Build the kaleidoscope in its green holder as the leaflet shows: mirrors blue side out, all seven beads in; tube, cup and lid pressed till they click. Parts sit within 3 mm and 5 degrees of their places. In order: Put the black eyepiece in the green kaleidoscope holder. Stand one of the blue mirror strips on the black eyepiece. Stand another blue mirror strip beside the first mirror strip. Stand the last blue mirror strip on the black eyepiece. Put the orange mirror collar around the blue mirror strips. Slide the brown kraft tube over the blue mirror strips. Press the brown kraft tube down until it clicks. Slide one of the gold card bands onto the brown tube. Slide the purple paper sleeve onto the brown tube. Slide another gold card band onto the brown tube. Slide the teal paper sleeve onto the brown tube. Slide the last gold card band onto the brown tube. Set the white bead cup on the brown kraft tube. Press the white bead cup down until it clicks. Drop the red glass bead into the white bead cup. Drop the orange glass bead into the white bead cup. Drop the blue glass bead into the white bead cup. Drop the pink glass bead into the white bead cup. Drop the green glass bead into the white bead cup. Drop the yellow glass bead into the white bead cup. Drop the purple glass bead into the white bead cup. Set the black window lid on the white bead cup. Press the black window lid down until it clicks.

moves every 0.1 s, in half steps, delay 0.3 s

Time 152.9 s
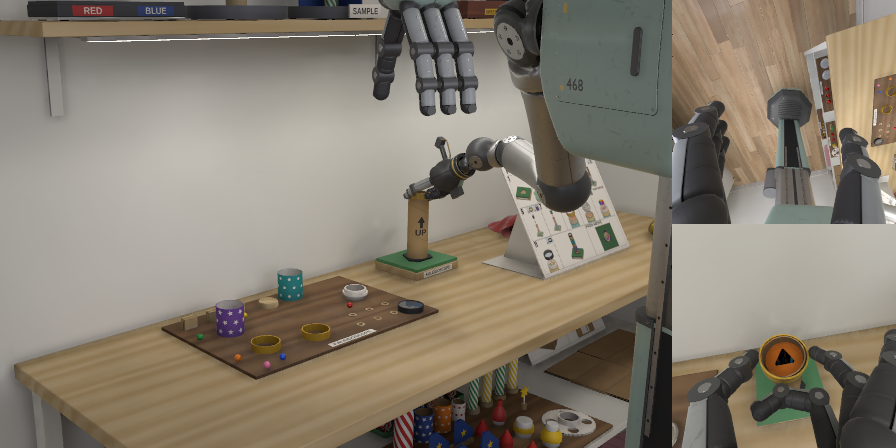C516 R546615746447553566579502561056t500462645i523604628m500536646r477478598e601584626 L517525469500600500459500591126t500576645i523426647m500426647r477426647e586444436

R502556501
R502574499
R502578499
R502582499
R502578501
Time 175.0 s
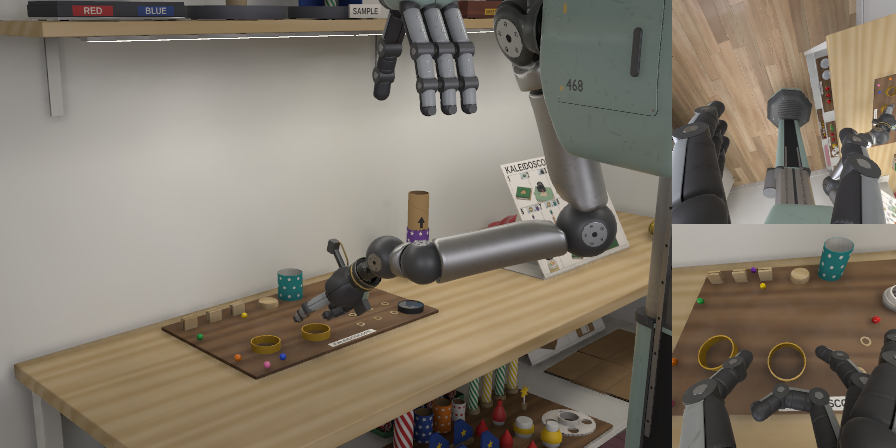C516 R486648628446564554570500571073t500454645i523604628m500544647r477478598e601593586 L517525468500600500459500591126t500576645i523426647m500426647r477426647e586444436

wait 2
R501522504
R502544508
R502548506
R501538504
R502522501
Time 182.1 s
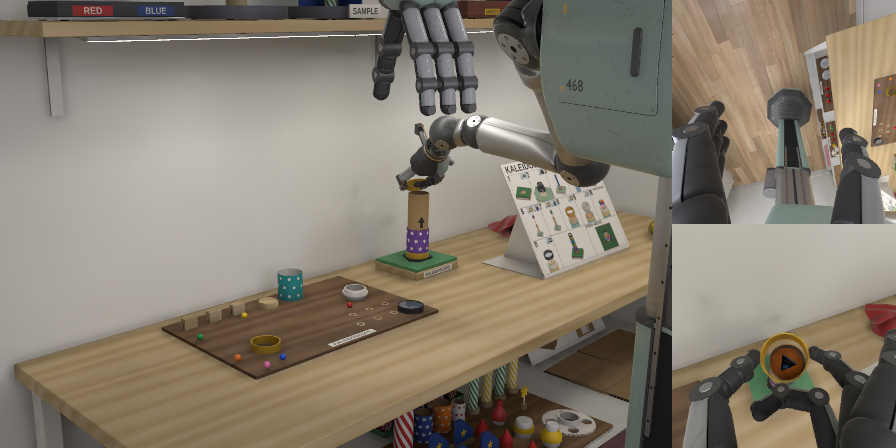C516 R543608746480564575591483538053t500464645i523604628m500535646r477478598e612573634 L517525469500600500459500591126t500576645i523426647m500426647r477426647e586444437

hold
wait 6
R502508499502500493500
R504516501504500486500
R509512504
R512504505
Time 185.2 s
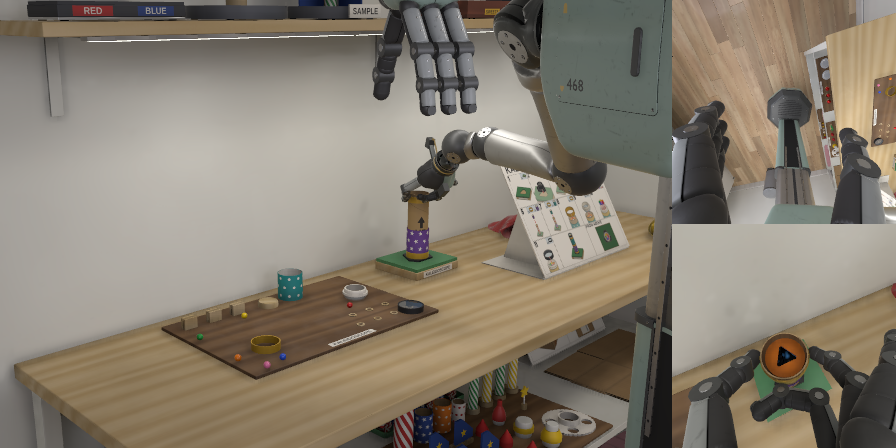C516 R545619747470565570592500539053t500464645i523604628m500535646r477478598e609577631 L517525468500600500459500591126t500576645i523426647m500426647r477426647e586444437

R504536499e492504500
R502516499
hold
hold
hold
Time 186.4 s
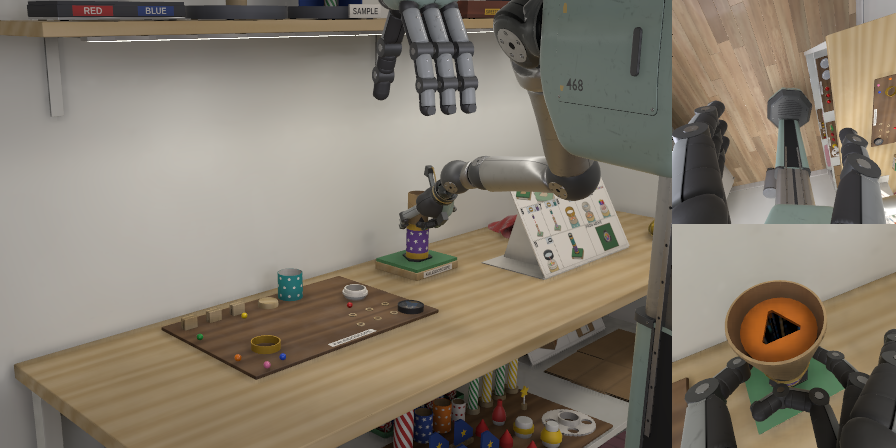C516 R545634747470565570592500539062t500459645i523604628m500539646r477478598e606579630 L517525469500600500459500591126t500576645i523426647m500426647r477426647e586444436

hold
hold
R512480478
R521464455
R517454435498500501500
R502454425
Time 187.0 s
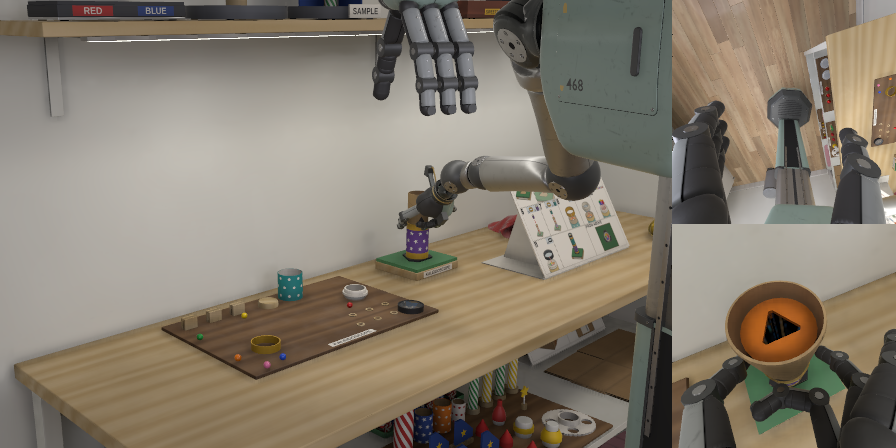C516 R545634746470565570592500539071t500454645i523604628m500543646r477478598e606579630 L517525469500600500459500591126t500576645i523426647m500426647r477426647e586444436

R461470422498500499500e512514461
R420492423e486518479
R398502425496500499500e470520488
R395504428495500497500e463518496
R395506428e463512508
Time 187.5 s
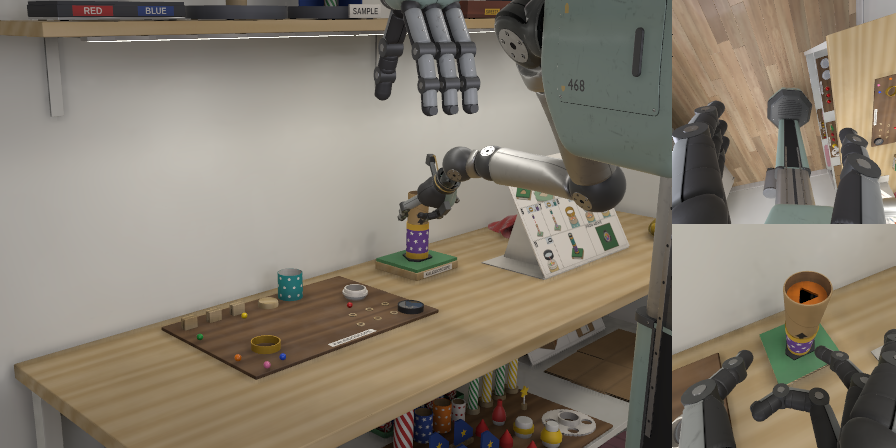C516 R541624727471566569592500539071t500454645i523604628m500544646r477478598e614582618 L518525468500600500459500591126t500576645i523426647m500426647r477426647e586444437

R397510429e464506520
R396514434e458502535
R395520436e446498544
R391526439502500501500e432496548
R393528443e421496543
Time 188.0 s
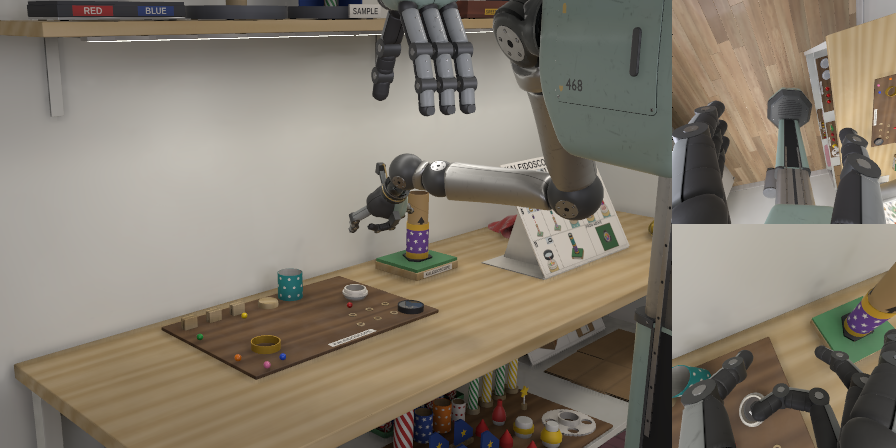C516 R511627708472568568592500539071t500454645i523604628m500544646r477478598e605586619 L517525469500600500459500591126t500576645i523426647m500426647r477426647e586444437

R393530443505500503500e408498534
R395530444505500503500e400502520
R412524454505500503500e410502506
R434516466e429502497
R468506482
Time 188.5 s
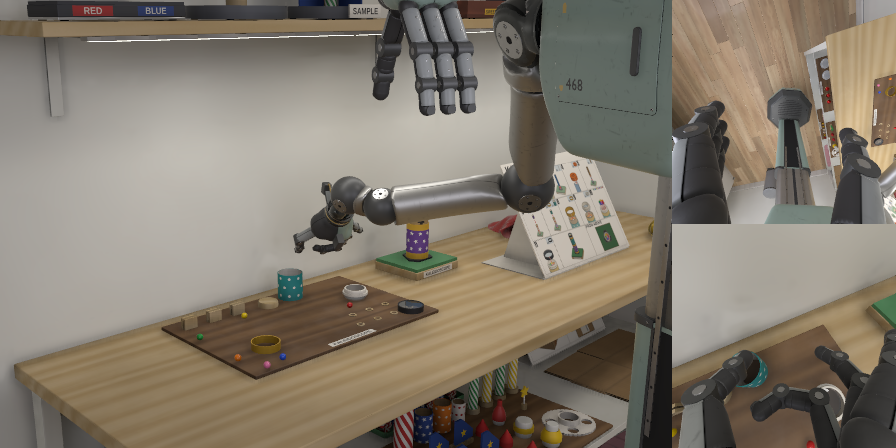C516 R481635692471566570592500539071t500454645i523604628m500544646r477478598e585585630 L517525469500600500459500591126t500576645i523426647m500426647r477426647e586444436

hold
R504498499
hold
hold
hold
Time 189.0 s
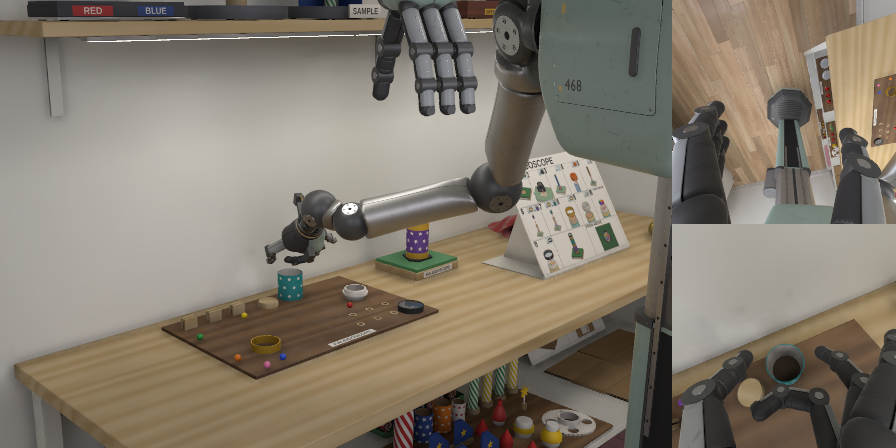C516 R469638686470564571592500539071t500454645i523604628m500544646r477478598e570585631 L517525469500600500459500591126t500576645i523426647m500426647r477426647e586444436

R501514498
R502530499
R502534499
R502532499
R502530499
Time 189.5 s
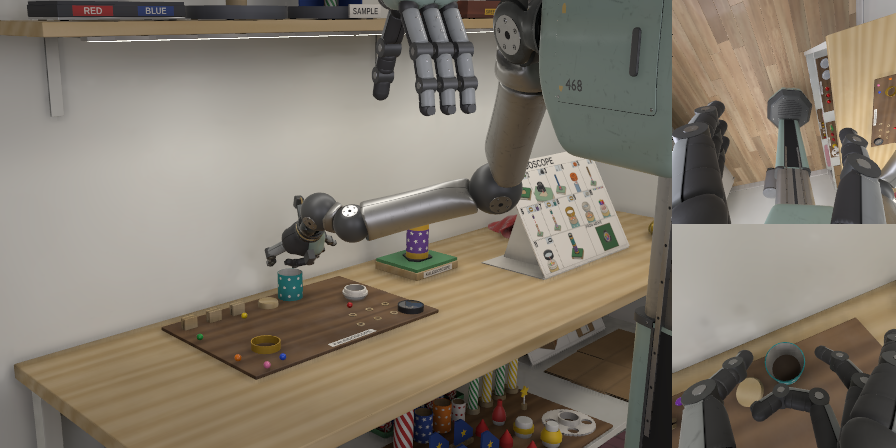C516 R469641686470565570592500539071t500454645i523604628m500544646r477478598e570586630 L517525468500600500459500591126t500576645i523426647m500426647r477426647e586444436

R502524499
R504512499
R504502499
hold
hold
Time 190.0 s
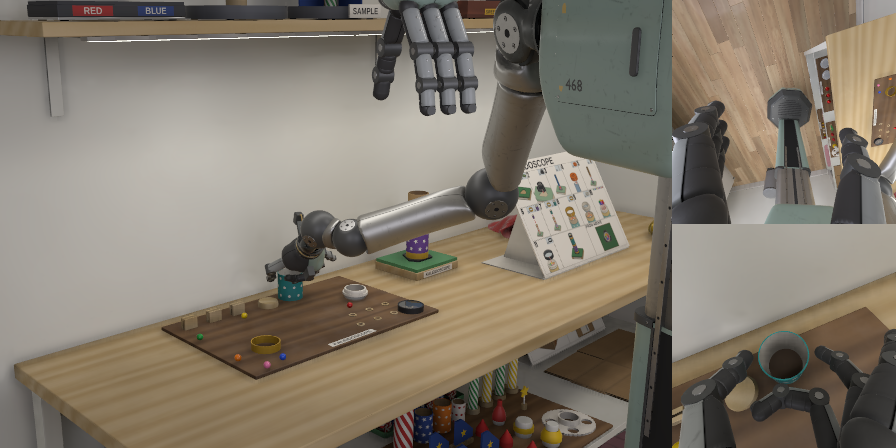C516 R468649686470564570592500539071t500454645i523604628m500544646r477478598e568588626 L517525469500600500459500591126t500576645i523426647m500426647r477426647e586444436

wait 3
R502496501
hold
R502496499
hold
Rt500507500m500496500
hold
hold
Rt500505500m500497500
Rt500504500m500497500
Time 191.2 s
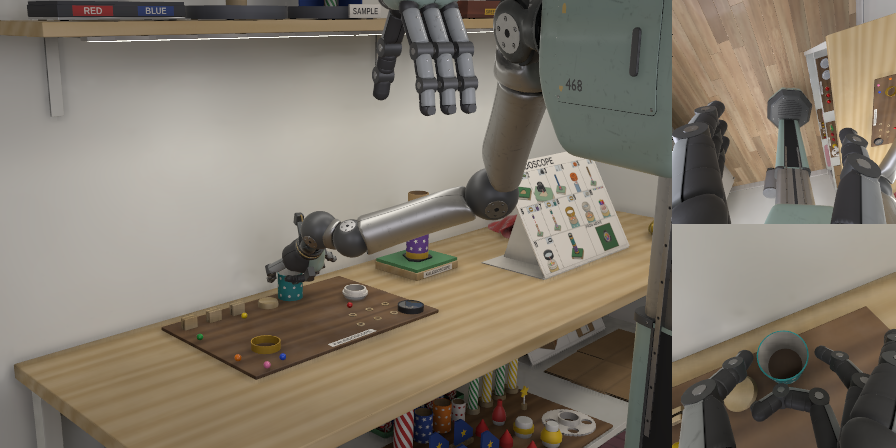C516 R468649686470564570592500539070t500455645i523604628m500543646r477478598e568588626 L517525469500600500459500591126t500576645i523426647m500426647r477426647e586444436

Rm500497500
Rm500497500
Rm500497500
Rt500501500
Rm500497500
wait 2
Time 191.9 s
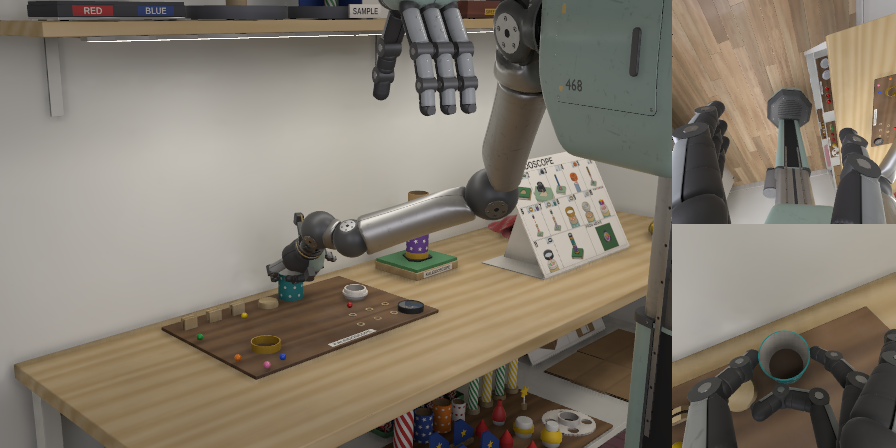C516 R468649686470564570592500539055t500463645i523604628m500536646r477478598e568588626 L517525469500600500459500591126t500576645i523426647m500426647r477426647e586444436

Rt500501500m500498500
R504484501t500502500e503494512
R509458504502500499500t500503500m500498501e514490521
R529436521t500504500e534488526
R557426546499500498500e560486527
R576420564e573486523
R581422567501500498500e572488511
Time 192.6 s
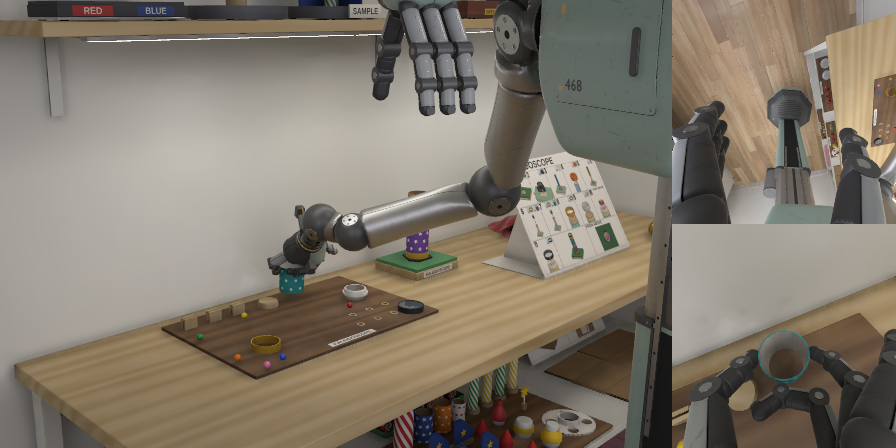C516 R470644687470564571592499539053t500464645i523604628m500535647r477478598e570586628 L517525469500600500459500591126t500576645i523426647m500426647r477426647e586444436

R582422568e562492499
R580424569501500498500e553498489
R580424569501500498500e538504481
R580424569501502498500
R583422572501502498500
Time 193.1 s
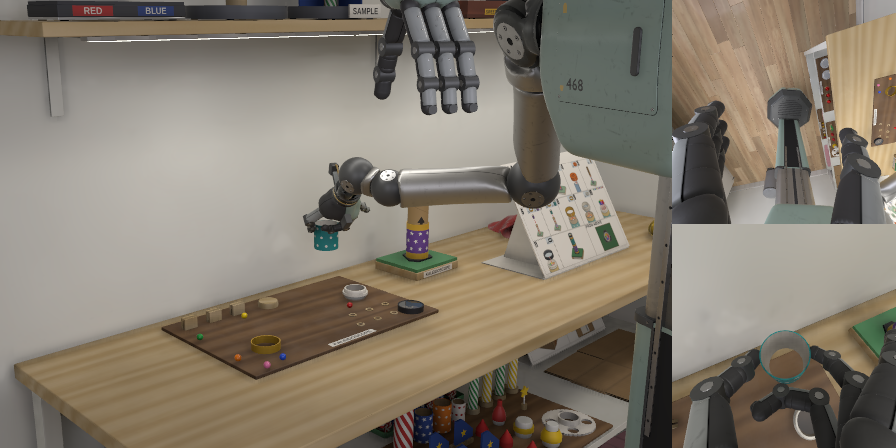C516 R490623705472565571592497539053t500465645i523604628m500536647r477478598e588583632 L517525469500600500459500591126t500576645i523426647m500426647r477426647e586444436

R585422572501500498500
R588432571503500495500e482512486
R595444573504502493500e485504500
R604460573504502493500e489498505
R607476572506500492500e501494512
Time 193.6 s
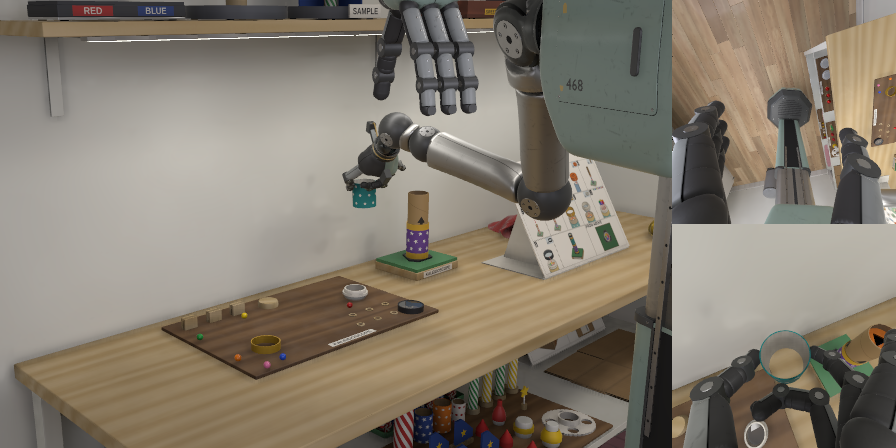C516 R512602724474565571592494539053t500465645i523604628m500536647r477478598e592587624 L517525469500600500459500591126t500576645i523426647m500426647r477426647e586444436

R596492560506500492500e514490515
R575508543504500493500e522490512
R544512525e521492509
R519508509e511496503
hold
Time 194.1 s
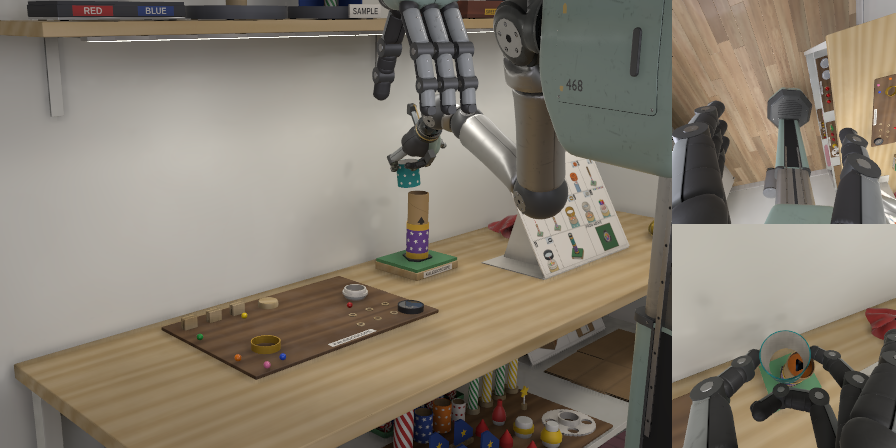C516 R539596742479564574591486538053t500465645i523604628m500536647r477478598e590587625 L517525469500600500459500591126t500576645i523426647m500426647r477426647e586444436

R502498499
hold
hold
hold
hold
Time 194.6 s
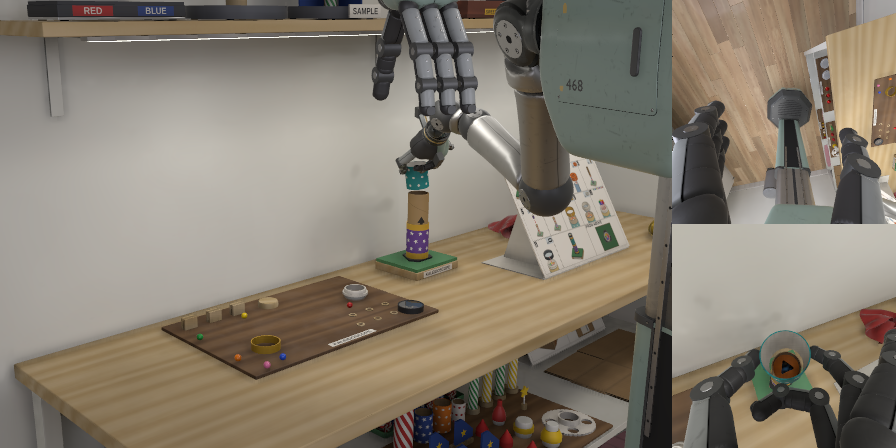C516 R542598745479563574591485538053t500465645i523604628m500536647r477478598e593586626 L517525468500600500459500591126t500576645i523426647m500426647r477426647e586444436

hold
R503498497
hold
hold
hold
hold
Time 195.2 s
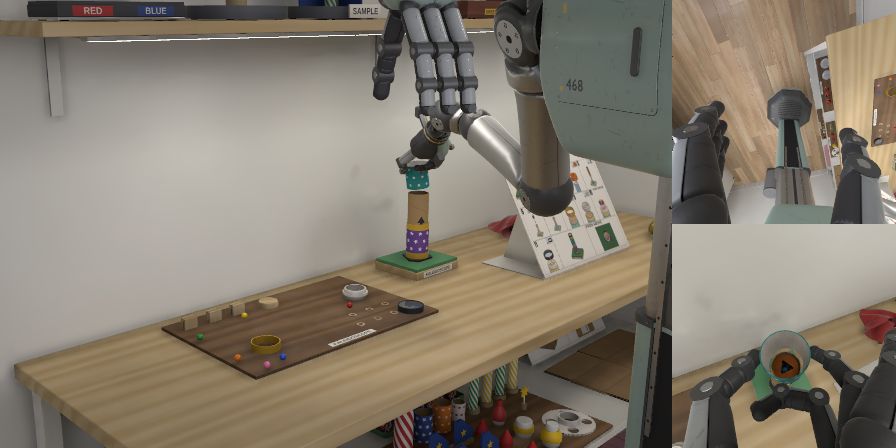C516 R542598745479563575591485538053t500465645i523604628m500536647r477478598e593586626 L517525469500600500459500591126t500576645i523426647m500426647r477426647e586444436

hold
R501498498
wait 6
R498504499504500491500
R493510498506500486500
R495514497505500488500
R499514498504500491500
